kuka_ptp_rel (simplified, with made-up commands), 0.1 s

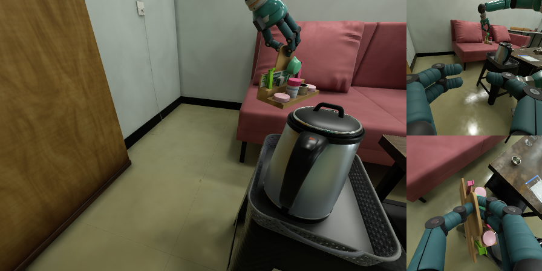R joints 98 97 -77 94 70 -107 -155, 439 -599 288, -33 -60 -73, -94 19 27, 0, tips 0 -9 144, 12 8 146, -12 6 146. L joints 87 92 -96 88 21 73 136, 481 275 267, 11 -99 -6, -99 -11 4, 34, tips 0 26 130, 12 -25 131, -12 -25 130. Torso joints 280. Base. Head -39 32. Camera 155 -56 342, 66 -54 -52, -63 -78 0

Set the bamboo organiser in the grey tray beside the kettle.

R: PTP_REL {A1 0.03, A2 -0.17, A3 -0.01, A4 -0.16, A5 -0.04, A6 -0.08, A7 -0.03}
L: PTP_REL {A1 -0.02, A2 -0.16, A3 -0.01, A4 -0.27, A5 0.02, A6 0.13, A7 0.06}
L: GRIP(34.4)
SET_base({forward 10.3, left 7.5, turn_left 1.14})
